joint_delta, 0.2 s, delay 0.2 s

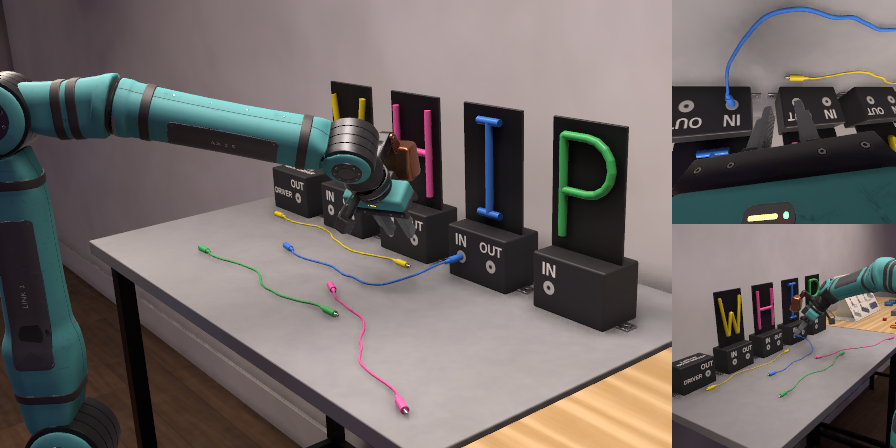R joints 20 -7 111 39 59 -75, 660 -94 93, 51 39 -77, -62 78 -1, 29. Camera 108 -1462 579, 29 91 -30, 94 -32 -6

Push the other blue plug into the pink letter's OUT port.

R453474522514612366500
